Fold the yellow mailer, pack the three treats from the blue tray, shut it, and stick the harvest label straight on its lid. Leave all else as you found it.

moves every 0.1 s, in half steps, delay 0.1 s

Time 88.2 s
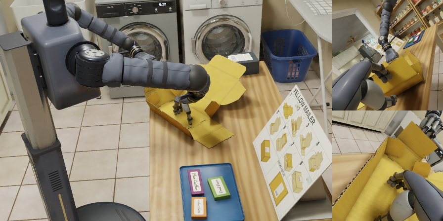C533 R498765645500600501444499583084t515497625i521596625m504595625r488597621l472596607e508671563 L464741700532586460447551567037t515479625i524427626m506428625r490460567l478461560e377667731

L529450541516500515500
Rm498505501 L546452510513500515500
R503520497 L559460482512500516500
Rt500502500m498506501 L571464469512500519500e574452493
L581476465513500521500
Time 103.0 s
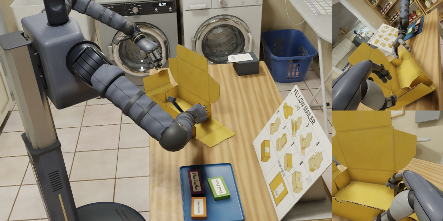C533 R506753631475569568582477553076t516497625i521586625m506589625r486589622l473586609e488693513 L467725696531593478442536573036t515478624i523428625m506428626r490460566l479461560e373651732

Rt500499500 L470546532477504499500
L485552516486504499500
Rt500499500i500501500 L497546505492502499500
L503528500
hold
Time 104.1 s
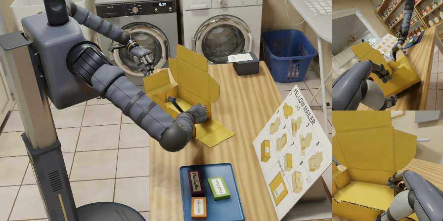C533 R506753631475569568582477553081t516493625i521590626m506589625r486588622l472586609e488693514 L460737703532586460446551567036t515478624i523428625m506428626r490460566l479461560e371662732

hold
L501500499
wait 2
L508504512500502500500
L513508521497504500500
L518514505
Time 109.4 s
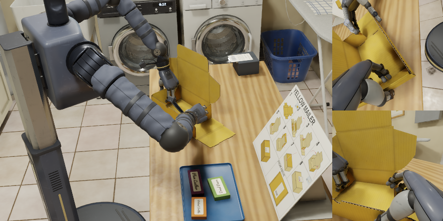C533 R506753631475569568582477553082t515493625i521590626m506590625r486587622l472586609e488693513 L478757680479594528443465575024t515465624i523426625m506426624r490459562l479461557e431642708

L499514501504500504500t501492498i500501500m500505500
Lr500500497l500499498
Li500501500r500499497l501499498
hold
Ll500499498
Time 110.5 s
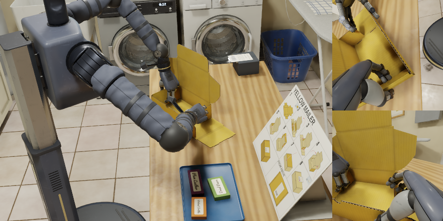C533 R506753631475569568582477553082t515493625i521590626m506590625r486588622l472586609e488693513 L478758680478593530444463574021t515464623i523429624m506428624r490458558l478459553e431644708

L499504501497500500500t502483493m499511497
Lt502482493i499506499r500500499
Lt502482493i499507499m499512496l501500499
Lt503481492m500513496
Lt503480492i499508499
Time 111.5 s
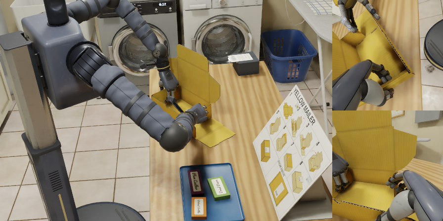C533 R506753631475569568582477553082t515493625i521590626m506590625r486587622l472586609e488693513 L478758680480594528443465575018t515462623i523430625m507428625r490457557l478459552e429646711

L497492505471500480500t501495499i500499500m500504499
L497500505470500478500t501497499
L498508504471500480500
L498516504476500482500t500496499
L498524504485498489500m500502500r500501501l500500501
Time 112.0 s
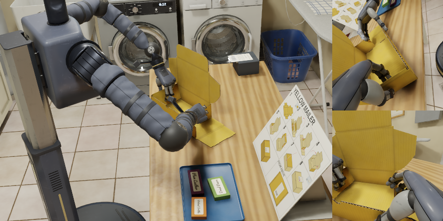C533 R506753631475569568582477553082t515493625i521590626m506590625r486587622l472586609e487693514 L478757680497600504440495580021t516465624i523429625m506430624r490457556l478458551e410660723

L498530504i500499500m500501500r500501502l500501501
Rt500497499i500514499m498514500r501518500l500517494 L498536504
Ri500511500m499505500r501509501l500510498 L498540504t500492498r500501503l501501501
Ri500510499m499512500r501515499l500512495 L496540504496500504500r500501504l501500502
Rt500498500i500504500m498508500r501508498 L494540505
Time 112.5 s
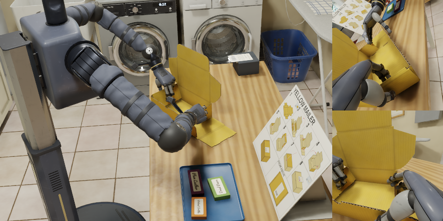C533 R505753630475569568582477553090t515492624i521598626m505596626r486596623l472596606e487693514 L479758679504600499440503580025t516469625i523428625m506431624r490457554l478459552e406665724

Rm498509500r502509498 L493540507r500501505
Rm497506499l500502499 L491542508
L493542507r499501506
hold
Rm496502500
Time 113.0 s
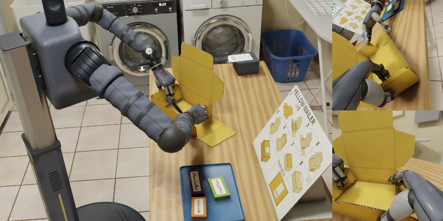C533 R505753630475569568582477553096t515490624i521603625m506606625r487608621l472603603e487693514 L479758679505600500440503580026t516470625i523428625m506431624r490457553l478459553e405666724

Rr502499501 L491540508r500501506
Rm496501500r502498501 Ll501501501
hold
Rm496501500r502497501
Rm496501500
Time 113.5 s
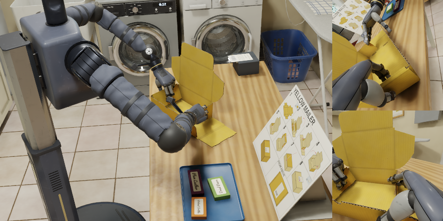C533 R505753630476569568582477553096t515489624i521603625m505606625r487608621l472603603e487693513 L479758679505600500440503580026t516470625i523428625m506430624r490458554l479460554e405665724

Rm495500500r502497501 L491538508494498508500t500489497
Rr502496500 L491518508496498511500t500486496i500502500m500503500r500500504l500499499
L491500508501498513500r500500503l500499498
L497496503510498518500m500504499
Rr503495501 L500498497520498522500i500502500m500504499l500499498e555454478
Rm495501499 L503498492525498526500i500501500e563460468
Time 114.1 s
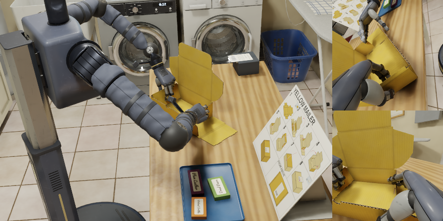C533 R506753631476569568582477553096t515489624i521603625m504604625r487607621l472603603e487693514 L478757681496600507440492579019t515464624i523429625m506431625r490457556l478459552e409659723

Rr503495502 L505502490527500524500t501493498i500501500m500504499r499499500e563472463
L506506495526500520500i500501500e552482465
Rr503494502 L506512498523500517500e540496470
L504514499516500512500e528510478
Rm496502500r504494501 L501514499508500506500e510514491
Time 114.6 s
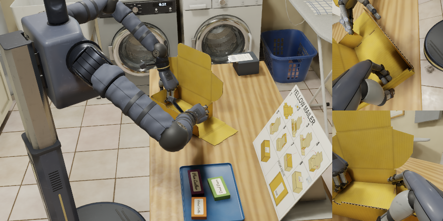C533 R506753631475569568582477553096t515489624i521603625m504604625r487607621l472603603e487693514 L478758680479594527443466575018t516463624i523430625m507432624r489457556l478458551e424653715

L501510499
Rr504493502
hold
Rr504493502
Rr504492501 Lt500488496i500502499m499504499
Rr505492501 Lt501477491i499508498m499510497r500501501l501501501
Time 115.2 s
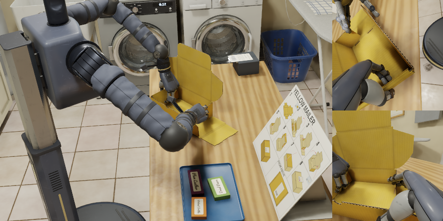C533 R506753631475569568582477553096t515489624i521603625m504604625r487606622l472603603e488693514 L478759680477593530444462574018t516464624i523431625m507432624r489457556l478458551e425655714

L500506500t503466483i499514496m499515494
Rm496503499 L500504500500500500500m499516494l501500500
L501502501496500498500m500516493r500499499l500499499
Rr505492501 L501502501495500497500t504470485
L500502500495498497500m500514494
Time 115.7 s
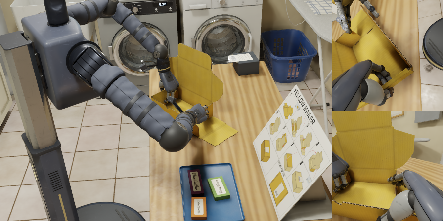C533 R506753631475569568582477553096t515489624i521603625m504604625r487606621l472603603e488693514 L478760680478593529444464574010t516460623i523436624m506435624r490456556l478458552e424655715

Rm495504499 L500502500
Rr504492502 Lm499513494
hold
hold
L500498500500500500500t502476489i499505499m499509497
Rm495504499r505491502 L500494500t501484494i499501500m499505498l500500499
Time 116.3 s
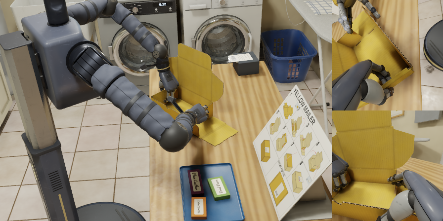C533 R506753631476569568582477553096t515489624i521603625m504604625r487606621l472603603e488693513 L478759680479594528443465575009t516460623i523436624m506436623r490456556l478458551e423656716

L500488500489498491500t500489496i500499500m500503499
Rm494505499 L500486503477498483500t500493498i500499500m500502499
L497490505470500478500t500494498i500499500
L497496505469500477500t500494498i500498500m500500499
L497508505470498478500t500494498i500497501
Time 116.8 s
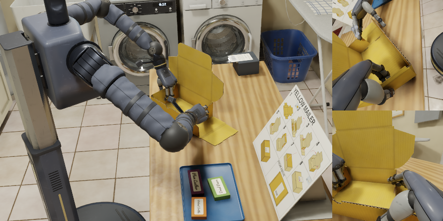C533 R506753631475569568582477553096t515489624i521603625m504604625r487606622l472603603e488693513 L478757680491599512441485579015t516463624i523433624m506435624r490456556l478458550e414659721

L498518504474498480500t500494498m500499500l501500501
L500522503484498488500t500494498r500501501
L500528503i500499500l501501502
Rm494504499r504490502 L499534501r500502502
L499538501m500500501r500502503
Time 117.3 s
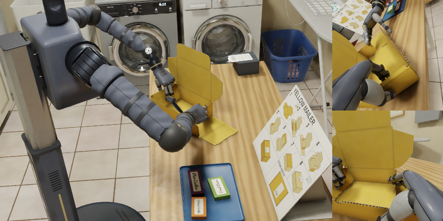C533 R505753630475569568582477553096t515489624i521603625m504605625r488605622l472603603e488693514 L479758680504600498439504580023t516468625i523430625m506432624r490456555l478459552e402669725

L497538503497500505500
L496538504l501500501
Rm495503499 L494538505r500501505
L493538507
Ll501501501
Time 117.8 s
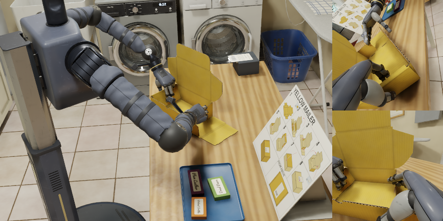C533 R505753630475569568582477553096t515489624i521603625m504605625r487605622l472603603e488693514 L479759679505600499440503580025t516470625i523429625m506432625r490457554l478459553e403670724

L494536505
hold
Rm496502499r504490501 L493536507t499489498l500500501
hold
Lt499489497
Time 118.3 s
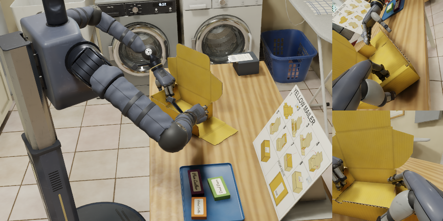C533 R505753630475569568582477553096t515489624i521603625m504605625r488604622l472603603e488693514 L479759679505600500440503580025t516470626i523429625m506432625r490457554l478460554e403670724

Rr504492501
hold
Rr504493501 L493532507r500501506
L493514507497498508500i500499500
Rr504494501 L493496507502498511500t499490498
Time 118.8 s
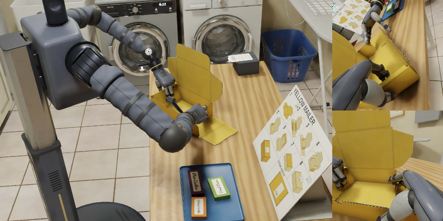C533 R505753630475569568582477553096t515489624i521603625m504604625r488603622l472603603e488693514 L479759680504600500440503580025t516470625i523429625m506431625r490457555l478460554e403670724

L497492503510498518500t500492498l501500501
L500496497520500522500m500502499r500501503
Rm495504500r503496502 L503500492527500524500t501496499
L505502493530500524500
L504508496527500521500
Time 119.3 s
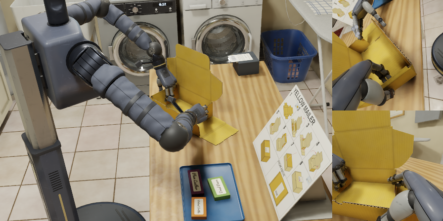C533 R505753631475569568582477553096t515489624i521603625m504605625r488603622l472603603e488693513 L478757680487598517441479578020t516464624i523428625m506431625r490459560l479460555e413659721

Rr502496501 L503514497522500518500r500500501
Rm495503499 L504518499515500511500
Rr502497500 L504518499507500505500
L501514499t500498499
hold
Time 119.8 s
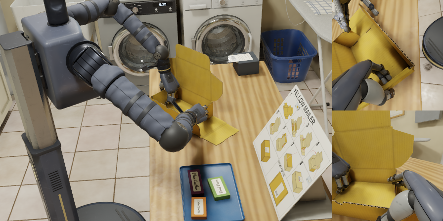C533 R505753631475569568582477553096t515489624i521603625m504605625r488604622l472603603e488693513 L478761680476592531444461573019t516464624i523428625m506432625r490459561l479460555e425655714

hold
Rm496502499 L501502499501500501500
Rr502497500
Lt500495499i500501500m500503499l500500501
Rr502498501 L500502500t501484495i500507499m500508497
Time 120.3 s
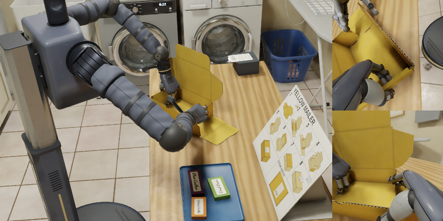C533 R505753631475569568582477553096t515489624i521603625m504605625r488604622l472603603e488693513 L478761680476592531444461573020t516464624i523428625m506432625r490459561l479460555e426656713

L500502500500500500500t503472488i499513496m499514494r500500499l500500499
Rm496501500 L500500500497500497500t504468484i499515495m499516493r500500497l500499498
L500500503496500496500i499510497m499512495r500499497
Rm497499500 L501498504495498497500t504470484l501499498
L500498503495498497500r500499498l500499498
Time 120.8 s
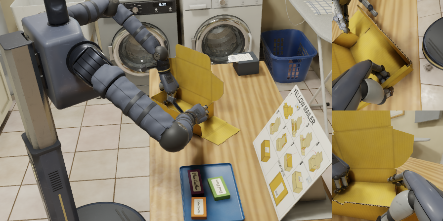C533 R506753631475569568582477553096t515489624i521603625m503607625r488606622l472603603e488693513 L478761680478593529444463575006t516459623i523438623m506438622r490456560l478459554e424656714

Lt503470484
Rm497498500r501496501 L501498501l500500498
hold
Rr501495500
Lt503473486i499506498m500508497
Rm498498501 L503492500t501481491i500502499m500504499
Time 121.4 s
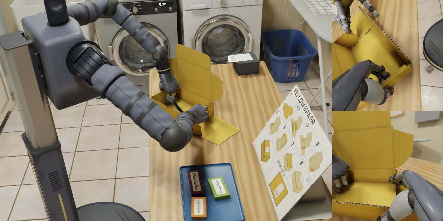C533 R506753631475569568582477553096t515489624i521603625m503605625r488605622l472603603e488693514 L478761680478594528444465575006t516458623i523438623m505438622r490455559l478458551e423656715

L500482500t500487495i500499500m501501500
L499480501489498491500t500491497i500498501m501499501
L497482503476498482500t499493498i500497501r500501499
Rr501498501 L496488504469498477500t499493498i501497501m500498501
L497496508468498475500t498491497i501497501m500498501
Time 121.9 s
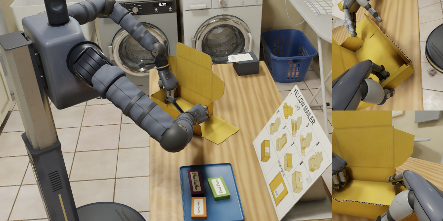C533 R506753631475569568582477553096t515489624i521603625m503605625r488604621l472603603e488693514 L478758680482596523443470577011t516462624i523435624m506437623r490454560l478459551e418657719

Rm499499500 L497508505470498476500t498489497m500497501
Rm501500500r500502500 L497518503474498480500t499492497r500502499
Rm502501500r499503500 L500520500484498488500t499491497i500499500m500499500l500500501
L500520500r500503500
L500516497t500488497i500499500r500503500l500500502
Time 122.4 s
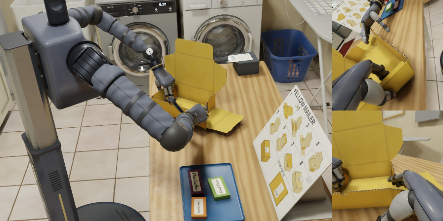C533 R506754631475569568582478553096t515489624i521603625m503604626r488604622l472603603e488693514 L478760680501600498440502580022t516469626i524431625m506434625r490455559l478459551e403670724

L500520497
L500522497t499488497m500499500l501501501
L499520499l501501501
L496518501r500503501
L494518502
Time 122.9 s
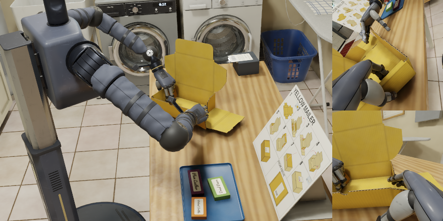C533 R505754631475569568582478553096t515489624i521603625m504604626r488605622l472603603e488693514 L479761680502600499440502580025t517471626i524430625m506433625r489456558l479459553e403671724

Lr501503502
Rl499500500 L497516500
L496516501
Ll500500501
hold
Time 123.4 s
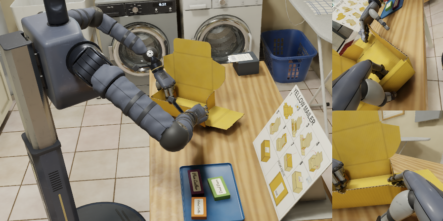C533 R506754631475569568582478553096t515489624i521603625m504604626r488605622l472603603e488693514 L479762680502600499440502580024t517471626i524430625m506433625r490457558l479460553e403671724

hold
hold
Rl500501499
L494498500499500501500t499488497i500499500
L494476500501500504500
Rl500503498 L499468499508498509500r500501501
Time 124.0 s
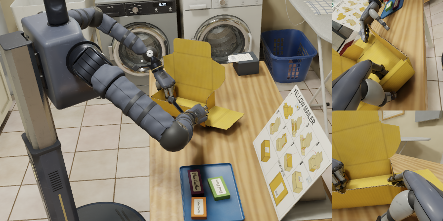C533 R506754631475569568582478553096t515489624i521603625m504604626r488605622l472601604e488693514 L478762680501600499440502580024t517470626i524430625m506433625r490457559l478460554e403671724

L503476495518498514500t498489497r500501501l501500501
L505490490526500520500
L505498490530500522500
Rl499504498 L503504495529500520500r500501501
Rl499505497 L503510497524500518500t500492498
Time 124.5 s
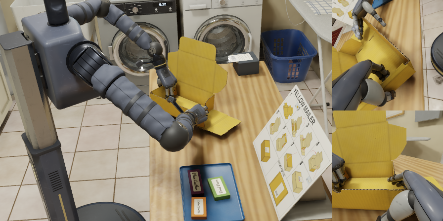C533 R506754631475569568582478553096t515489624i521603625m504604626r488605622l473601604e488693514 L478757680488598514441482579023t516468625i524429625m506433625r490458560l479460555e416658720

Rl499503498 L503514497520498514500e540494470
Rl500501500 L502518496512500508500t501495499m500502499e525514480
L500518497505500503500e510516491
hold
L501502501501500501500
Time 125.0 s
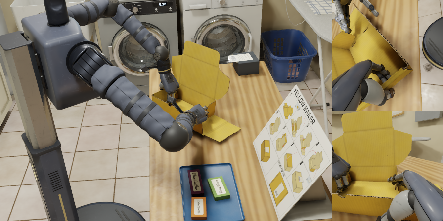C533 R505754631475569568582478553096t515489624i521603625m504604626r488605622l472603603e488694514 L478761680477592531444462574017t516463624i524429625m506432624r490459561l479460555e424657714

hold
hold
hold
hold
L497502500
hold
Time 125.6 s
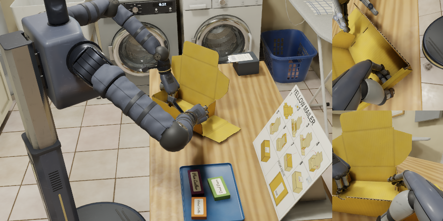C533 R506754631475569568582478553096t515489624i521603625m504604626r488605622l472604603e488693514 L478761680477592531444461573017t516463624i524429625m506432624r490459561l479460555e425657714

hold
hold
L499500501t501492498i499504499m499507498
Lt503480492i499510497m499513495
L499500501497500500500t504469484i498516495m499518492r500500498l500500498
L500498503495498497500t504470484i499514496
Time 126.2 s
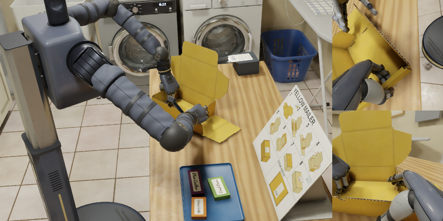C533 R506754631475569568582478553096t515489624i521603625m504604626r488605622l472604603e488693514 L478762680477592531444461574011t517459623i523433624m506435624r490458561l479460555e424657714

L500498503493498495500t503473486m500515493r500499497
L499498501t502473486l500499498
L499498499499500499500r500499498
L500498500t501472485m499513494r500500498
hold
